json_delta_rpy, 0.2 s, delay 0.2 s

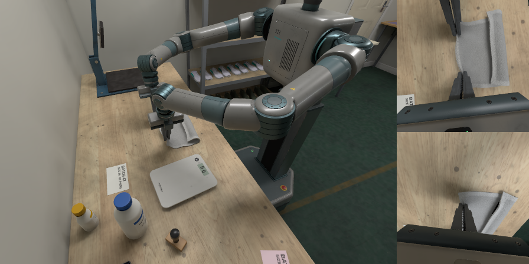R 708 -106 44, 1 27 -96, -100 1 -1, 3. L 709 35 43, 0 -27 -96, -100 1 0, 4. Base. Camera 832 652 644, -30 -67 -68, -92 40 2

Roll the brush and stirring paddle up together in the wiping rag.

{"right": {"position": {"x": -32.9, "y": 0.1, "z": 21.5}, "rotation": {"roll": 0.0, "pitch": -3.0, "yaw": -0.3}, "grip": 0.00}, "left": {"position": {"x": -32.4, "y": 0.4, "z": 21.6}, "rotation": {"roll": 0.2, "pitch": -3.2, "yaw": 0.1}, "grip": 0.00}}
